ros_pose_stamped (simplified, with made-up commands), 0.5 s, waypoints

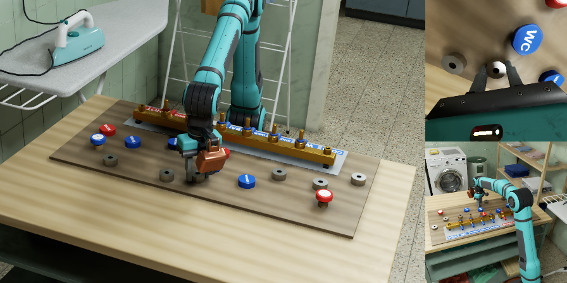R 793 220 29, 0 0 -100, -80 59 0, 39. Base. Camera 2171 1005 1004, -77 -42 -48, -50 86 6
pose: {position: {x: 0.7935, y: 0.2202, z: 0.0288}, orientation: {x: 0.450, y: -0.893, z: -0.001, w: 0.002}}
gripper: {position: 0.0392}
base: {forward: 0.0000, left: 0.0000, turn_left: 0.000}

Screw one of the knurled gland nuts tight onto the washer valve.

pose: {position: {x: 0.7650, y: 0.2227, z: 0.0811}, orientation: {x: 0.623, y: -0.782, z: -0.001, w: 0.002}}
gripper: {position: 0.0291}
base: {forward: -0.0001, left: -0.0002, turn_left: 0.000}
